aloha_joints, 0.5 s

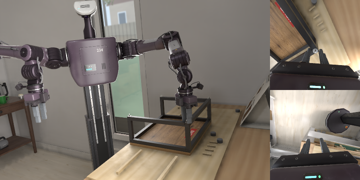R joints 129 66 -128 119 -82 12 80, 411 -312 274, 0 0 -100, -85 52 0, 34. L joints 100 41 -118 71 -72 14 34, 575 320 187, 0 0 -100, 100 5 0, 28. Torso joints 856. Base. Camera 1460 -205 564, -93 30 -21, 32 94 -9
[1.752, 0.712, -2.060, 1.244, -1.259, 0.242, 0.586, 0.26, 2.260, 1.153, -2.236, 2.069, -1.423, 0.214, 1.392, 0.31, 0.856, 0.000, 0.000, 0.000]

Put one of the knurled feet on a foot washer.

[1.800, 0.778, -2.076, 1.286, -1.281, 0.251, 0.469, 0.42, 2.261, 1.153, -2.236, 2.070, -1.423, 0.214, 1.393, 0.31, 0.856, 0.000, 0.000, 0.000]
